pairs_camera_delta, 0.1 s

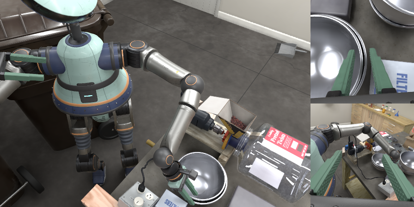R -349 -107 747, 94 4 35, 23 69 -69, 80. L 140 349 913, 50 74 44, -41 65 -64, 28. Camera 1031, 1 -66 -75

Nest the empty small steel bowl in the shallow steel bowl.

R: position x=+0 y=+0 z=+0 | L: position x=-4 y=-6 z=-4
